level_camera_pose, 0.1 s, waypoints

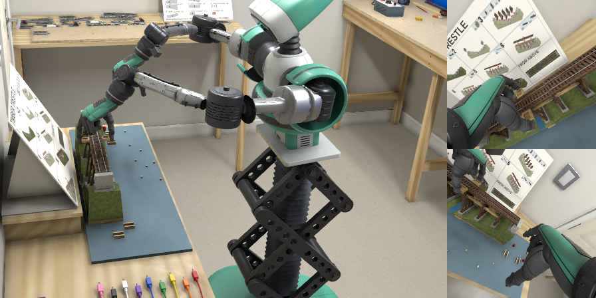R -279 779 1883, 0 100 0, -96 0 -28, 71, tips 15 -12 123, 16 104 124, 6 44 74, -10 40 66, -21 40 59. L -332 819 1628, 0 100 -1, 96 0 28, 53, tips 15 -1 125, 15 -92 125, 6 -45 63, -10 -42 56, -22 -42 51. Base. Camera 981, 3 46 89, 100 -6 0
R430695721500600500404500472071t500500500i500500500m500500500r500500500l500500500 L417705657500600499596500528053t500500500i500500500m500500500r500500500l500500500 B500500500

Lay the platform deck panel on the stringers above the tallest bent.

R429694721500600500404500472057t499514502i499492501l500500499 L417704657500600499596500528053t500501500i500498500 B500501500
